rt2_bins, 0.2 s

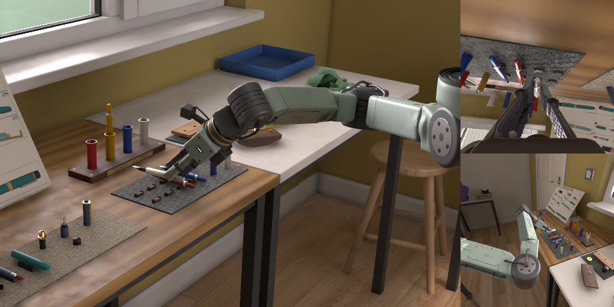R 777 97 58, 70 -4 -71, -4 99 -9, 12. Base. Camera -15 1311 680, 45 -81 -37, -87 -49 4

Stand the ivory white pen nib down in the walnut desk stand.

0 128 123 160 81 136 176 255 128 128 128
